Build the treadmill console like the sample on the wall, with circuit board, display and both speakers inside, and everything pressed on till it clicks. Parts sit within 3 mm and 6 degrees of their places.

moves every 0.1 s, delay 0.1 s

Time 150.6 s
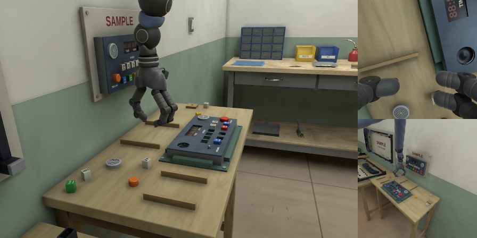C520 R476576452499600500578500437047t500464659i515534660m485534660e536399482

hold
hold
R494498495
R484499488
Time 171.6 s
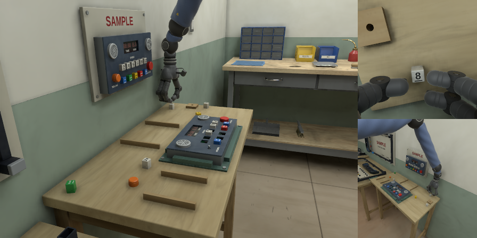C520 R487592568498600497444497418022t500477659i515522660m485521660e542421512

hold
hold
R501499499
hold
hold
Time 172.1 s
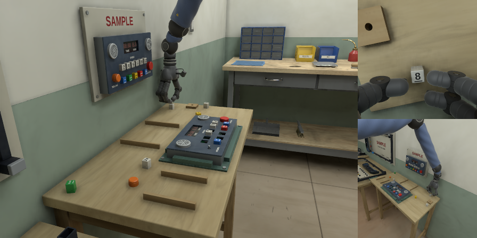C520 R487592568498600497443497418022t500477659i515522660m485521660e542421512

hold
R500502500
R499505500500501500500
R500506500
R501504500
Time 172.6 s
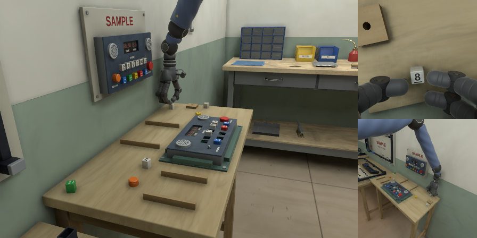C520 R486594568498600497443497418022t500477659i515522660m485521660e542423513

R501501499
R501499499
hold
hold
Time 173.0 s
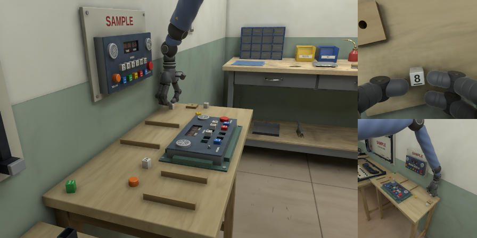C520 R486596568498600497443497418022t500477659i515522660m485521660e541424513

hold
hold
R501498500
R502497500
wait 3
Rt500505500i500495500m500496501
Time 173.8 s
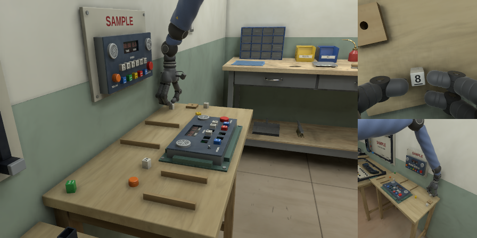C520 R486595568498600497443497418022t500477659i515522660m485521660e541423513

hold
Ri500495500m500495501
Rt500504500i500495500m500495500
hold
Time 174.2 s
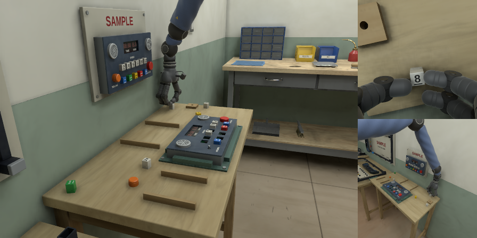C520 R486595568498600497443497418013t500481659i515517661m485516661e541423513

Rt500499499i500499499m500499499
Rt500501498i500497498m500499499
hold
Rt500503498i500497499m500498499
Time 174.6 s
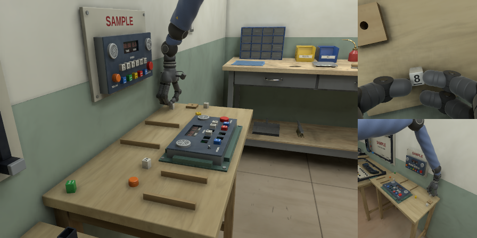C520 R486595568498600497443497418012t500481659i515516660m485514660e541423513

hold
hold
R501489499t500503499m500499500e497503498
R501478498500498500500i500496498
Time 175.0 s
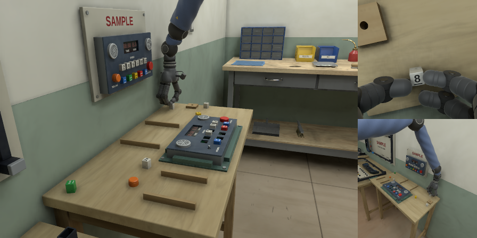C520 R486594568498600497443496418011t500481658i515516661m485512659e541422512

R504464492500492500500
R509457482500484500500
R514463471501472501500
R518476460501462501500e490477465
